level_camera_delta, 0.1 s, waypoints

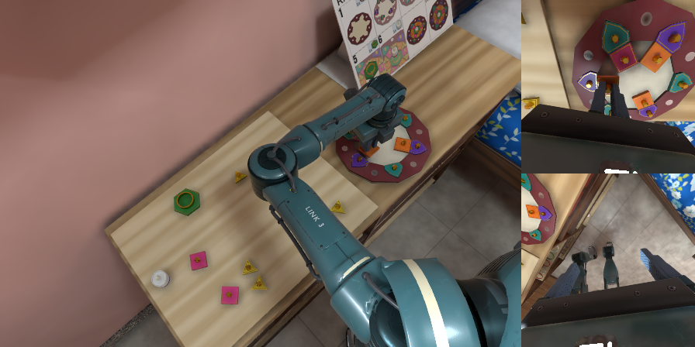R 527 615 356, 0 100 0, 100 0 5, 110. L 195 796 459, 1 100 0, 88 -1 48, 11. Base. Camera 1668, -10 89 44, 99 11 0

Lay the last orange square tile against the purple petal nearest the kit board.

R500500500 L501507499501501501497 B500500500
